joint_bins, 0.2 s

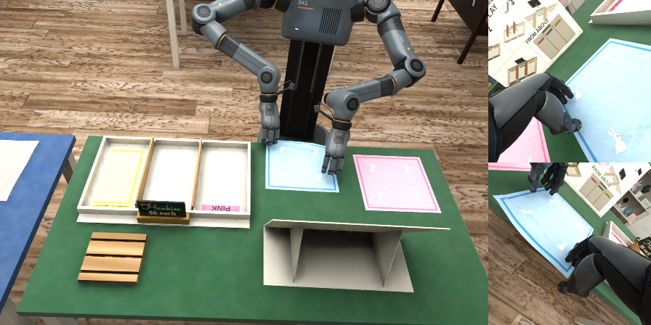R joints 62 62 -81 117 41 -57 69, 558 -99 819, -8 -3 -100, 96 27 -8, 44, tips 17 16 124, 26 76 125, 6 77 124, -15 77 121. L joints 51 42 -56 93 36 -72 59, 665 117 834, -6 1 -100, -100 0 6, 46, tips 17 -16 124, 27 -80 125, 6 -77 125, -15 -77 121. Torso joints 590. Base. Camera 1618 -31 1825, -66 -10 -74, -20 98 4

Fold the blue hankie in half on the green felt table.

128 128 128 128 128 128 128 121 128 128 128 128 128 128 128 128 128 128 128 128 109 140 128 166 106 117 151 119 128 128 128 128 129 128 128 128 128 128 128 128 128 128 128 128
